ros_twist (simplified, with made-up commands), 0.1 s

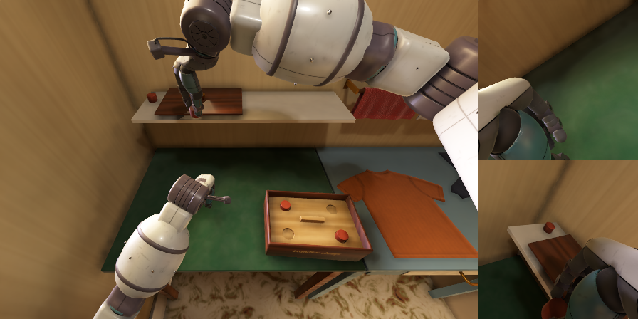R 662 127 414, 2 1 -100, 86 51 2, 26, tips 21 34 153, 30 81 155, 5 79 155. L 580 117 50, 1 0 -100, -100 -5 -1, 17, tips 21 -39 153, 30 -76 154, 6 -77 154. Base. Head 0 46. Camera 188 0 682, 70 0 -72, 0 -100 0

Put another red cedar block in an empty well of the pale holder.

right_twist: {linear: {x: -0.056, y: -0.196, z: -0.018}, angular: {x: 0.01, y: 0.04, z: 0.21}}
right_gripper: {position: 0.012}
right_thumb: {thumb_x: 0.000, thumb_y: 0.000, thumb_z: 0.000}
right_index: {index_x: 0.000, index_y: 0.000, index_z: 0.000}
right_middle: {middle_x: 0.000, middle_y: 0.000, middle_z: 0.000}
left_twist: {linear: {x: 0.000, y: 0.000, z: 0.000}, angular: {x: 0.00, y: 0.00, z: 0.00}}
left_gripper: {position: 0.017}
left_thumb: {thumb_x: 0.000, thumb_y: 0.000, thumb_z: 0.000}
left_index: {index_x: 0.000, index_y: 0.000, index_z: 0.000}
left_middle: {middle_x: 0.000, middle_y: 0.000, middle_z: 0.000}
cmd_vel: {linear: {x: 0.000, y: 0.000}, angular: {z: 0.00}}
head: {pan: 0.00, tilt: 0.00}
